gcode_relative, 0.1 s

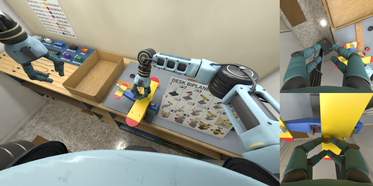R 409 30 211, -37 12 -92, -32 -95 1, 16, tips 18 -16 130, 19 17 131, -19 6 127, -19 -5 127. L 359 356 416, 0 0 -100, 80 -60 0, 26, tips 19 21 131, 19 -21 131, -19 -21 131, -19 21 131. Base. Head 5 57. Camera 124 7 692, 54 4 -84, 8 -100 0

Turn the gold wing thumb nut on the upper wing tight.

T1 G91 G1 X0.4 Y1.2 Z0.0 A-0.2 B-0.2 C-5.8 S1.6
T2 G91 G1 X0.0 Y0.0 Z0.0 A0.0 B0.0 C0.0 S26.4
